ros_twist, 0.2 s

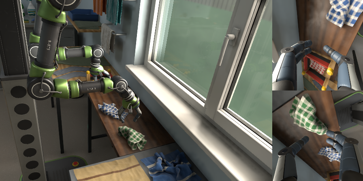R 387 -232 122, 3 8 -100, -94 34 0, 47, tips 0 -33 146, 12 32 147, -12 31 147. L 383 181 141, 53 -1 -85, -85 0 -53, 30, tips 0 24 146, 12 -23 146, -12 -23 146. Base. Camera -38 -1076 822, 41 77 -48, 90 -42 10

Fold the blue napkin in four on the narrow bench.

right_twist: {linear: {x: 0.009, y: 0.021, z: -0.001}, angular: {x: -0.01, y: 0.02, z: 0.04}}
right_gripper: {position: 0.046}
right_thumb: {thumb_x: 0.000, thumb_y: 0.011, thumb_z: 0.000}
right_index: {index_x: 0.000, index_y: -0.011, index_z: -0.002}
right_middle: {middle_x: 0.000, middle_y: -0.010, middle_z: 0.000}
left_twist: {linear: {x: -0.001, y: -0.006, z: -0.008}, angular: {x: 0.01, y: 0.03, z: -0.02}}
left_gripper: {position: 0.028}
left_thumb: {thumb_x: 0.000, thumb_y: -0.016, thumb_z: 0.000}
left_index: {index_x: 0.000, index_y: 0.013, index_z: 0.001}
left_middle: {middle_x: 0.000, middle_y: 0.013, middle_z: -0.001}
cmd_vel: {linear: {x: 0.000, y: 0.000}, angular: {z: 0.00}}
